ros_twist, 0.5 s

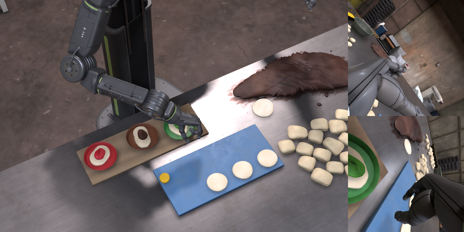R 468 -275 78, 44 -20 -88, 42 91 0, 15, tips 12 20 105, 13 58 106, 5 37 62, -9 34 55, -18 33 50. L 515 165 424, 25 -96 10, -96 -24 10, 81, tips 13 10 103, 18 -89 104, 3 -89 105, -11 -90 102, -24 -88 86. Camera 1119 -1091 1693, -38 43 -82, 75 66 -1

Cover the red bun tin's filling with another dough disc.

right_twist: {linear: {x: 0.196, y: -0.068, z: -0.019}, angular: {x: -0.03, y: -0.05, z: -0.38}}
right_gripper: {position: 0.015}
right_thumb: {thumb_x: 0.000, thumb_y: 0.000, thumb_z: 0.000}
right_index: {index_x: 0.000, index_y: 0.000, index_z: 0.000}
right_middle: {middle_x: 0.000, middle_y: 0.000, middle_z: 0.000}
right_ring: {ring_x: 0.000, ring_y: 0.000, ring_z: 0.000}
right_little: {little_x: 0.000, little_y: 0.000, little_z: 0.000}
left_twist: {linear: {x: 0.001, y: 0.000, z: 0.000}, angular: {x: 0.00, y: 0.00, z: 0.00}}
left_gripper: {position: 0.081}
left_thumb: {thumb_x: 0.000, thumb_y: 0.000, thumb_z: 0.000}
left_index: {index_x: 0.000, index_y: 0.000, index_z: 0.000}
left_middle: {middle_x: 0.000, middle_y: 0.000, middle_z: 0.000}
left_ring: {ring_x: 0.000, ring_y: 0.000, ring_z: 0.000}
left_little: {little_x: 0.000, little_y: 0.000, little_z: 0.000}
